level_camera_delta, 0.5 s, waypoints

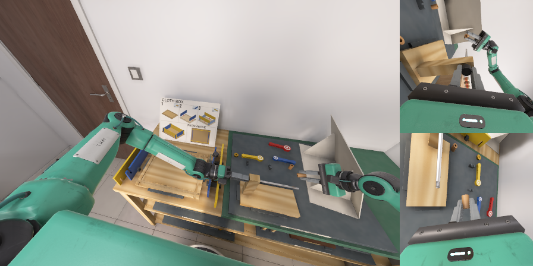R 455 537 300, -36 74 57, -5 -62 78, 16. L 196 546 290, 98 3 -22, -4 -95 -31, 22. Base. Camera 720, 0 68 73, 100 0 0

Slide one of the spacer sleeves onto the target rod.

R503511435495506536485 L500500500500500500478 B500500500
